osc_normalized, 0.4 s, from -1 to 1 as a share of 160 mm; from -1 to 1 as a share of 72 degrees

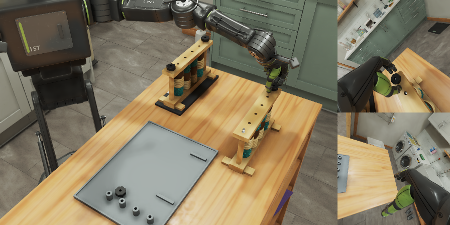R 579 -179 342, 0 0 -100, 100 0 0, 96, tips 15 -12 123, 21 106 124, 4 106 125, -13 107 122, -28 104 102. L 486 683 182, 0 0 -100, 45 -90 0, 43, tips 15 -18 125, 23 -76 126, 6 -76 125, -10 -40 66, -21 -39 59. Base. Camera 1302 27 938, -71 24 -66, 34 94 -2

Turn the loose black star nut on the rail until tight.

[0.000, 0.000, 0.000, 0.000, 0.000, 0.000, -1.00, 0.000, 0.000, 0.000, 0.000, 0.000, 0.000, 0.000, 0.000, 0.000, 0.000, 0.000, 0.000, 0.000, 0.000, 0.000, -0.005, -0.004, 0.002, -0.001, 0.000, 0.009, 0.46, 0.001, -0.056, -0.006, 0.000, 0.065, -0.006, 0.000, 0.056, 0.001, 0.000, 0.000, 0.000, 0.000, 0.000, 0.000, 0.000, 0.000, 0.000]
